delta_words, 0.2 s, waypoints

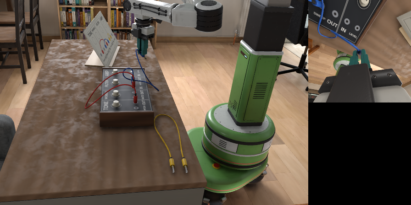R -24 513 1336, 1 100 3, -75 -1 66, 13. Base. Camera 655, 3 50 86, 100 -6 0

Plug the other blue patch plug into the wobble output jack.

R right 11 up 6 near 63 tipnear 7 cw 9 tipleft 7 close 13 B500500500
